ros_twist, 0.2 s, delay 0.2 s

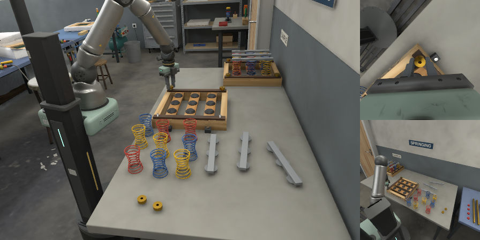R 394 -256 81, 0 -1 -100, 93 -36 0, 28. Base. Camera -841 -911 628, 79 39 -48, 41 -91 -6

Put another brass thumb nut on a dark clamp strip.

twist: {linear: {x: 0.000, y: -0.002, z: -0.001}, angular: {x: 0.01, y: -0.01, z: -2.19}}
gripper: {position: 0.000}
cmd_vel: {linear: {x: 0.000, y: 0.000}, angular: {z: 0.00}}
